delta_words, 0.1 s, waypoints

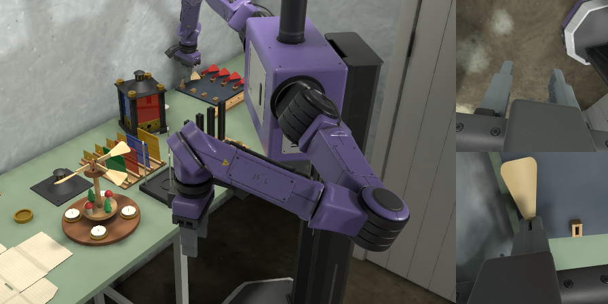R -146 943 1943, -8 99 6, 78 10 -62, 2. L -50 715 776, 0 100 0, 29 0 96, 46. Base. Camera 986, 1 55 83, 100 -2 0

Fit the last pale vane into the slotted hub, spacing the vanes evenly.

R up 41 near 6 tipaway 0 close 2 L near 1 ccw 1 B500500501
